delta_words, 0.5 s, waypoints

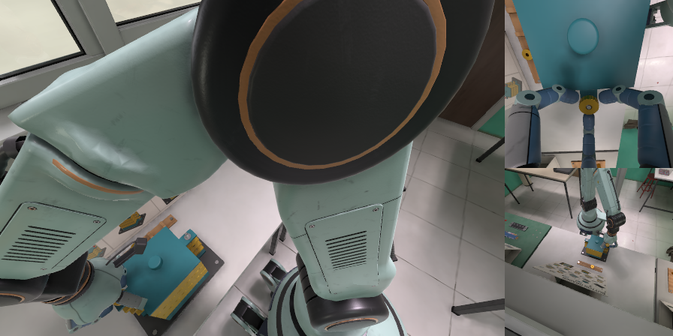R -263 487 65, -1 100 0, 29 0 -96, 32, tips 0 -24 132, 21 12 133, -21 12 132. Base. Camera 631, 0 77 64, 100 0 0

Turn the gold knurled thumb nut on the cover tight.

R right 0 ccw 62 close 16t500509496i489493494m510494494 B500500500
